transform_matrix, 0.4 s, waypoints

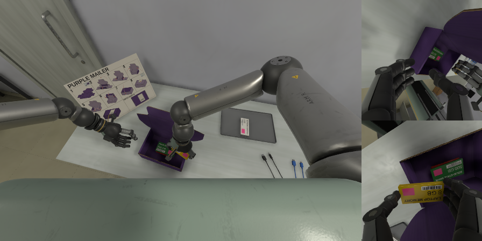R 339 -1 127, 2 2 -100, 57 82 3, 90, tips 0 -54 145, 23 53 147, 0 53 147, -23 53 147. L 391 253 133, -8 -58 -81, 16 -81 56, 30, tips 0 25 145, 23 -23 147, 0 -23 147, -23 -23 146. Base. Head 0 60. Camera 122 3 802, 50 0 -87, 0 -100 0
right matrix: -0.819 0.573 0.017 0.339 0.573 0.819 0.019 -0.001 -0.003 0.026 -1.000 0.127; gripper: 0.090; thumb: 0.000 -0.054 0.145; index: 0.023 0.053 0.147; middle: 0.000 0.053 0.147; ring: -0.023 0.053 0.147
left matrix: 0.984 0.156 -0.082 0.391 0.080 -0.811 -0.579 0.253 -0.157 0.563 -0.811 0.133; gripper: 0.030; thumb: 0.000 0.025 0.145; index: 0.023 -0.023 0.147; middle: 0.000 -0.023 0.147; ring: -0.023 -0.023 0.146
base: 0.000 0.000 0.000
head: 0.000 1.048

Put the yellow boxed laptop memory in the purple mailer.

right matrix: -0.938 0.347 0.011 0.379 0.347 0.937 0.026 0.079 -0.002 0.028 -1.000 0.087; gripper: 0.075; thumb: 0.000 -0.042 0.145; index: 0.023 0.048 0.147; middle: 0.000 0.046 0.147; ring: -0.023 0.048 0.147
left matrix: 0.984 0.156 -0.082 0.391 0.080 -0.812 -0.578 0.252 -0.156 0.563 -0.812 0.134; index: 0.023 -0.023 0.146
head: 0.003 1.046
